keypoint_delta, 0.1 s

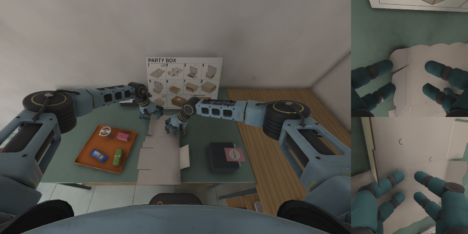R -24 613 351, -43 90 -1, -90 -43 -2, 13, tips 19 -15 131, 19 15 131, -19 14 131, -19 -15 131. L -123 611 431, 25 97 -2, 97 -25 0, 38, tips 18 26 111, 19 -28 112, -19 -27 111, -19 26 111. Base. Head 0 54. Camera 634, 0 81 58, 100 0 0

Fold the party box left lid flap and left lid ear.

R500506500505502500492496500t501493502i500500500m500500500r500493502 L516492502499500496508499495t500500500i500503497m500501500r500500500 B500500500 E500500
